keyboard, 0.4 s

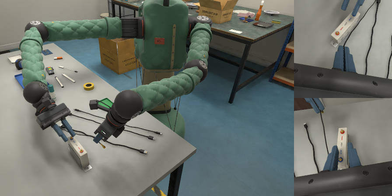R -284 582 570, 63 61 -48, -61 0 -80, 22. L -163 553 531, -56 82 10, 33 11 94, 2. Camera 689, 1 57 82, 100 -2 0

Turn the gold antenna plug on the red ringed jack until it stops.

L> a18 r10 s4 i4 q4 j14 z2
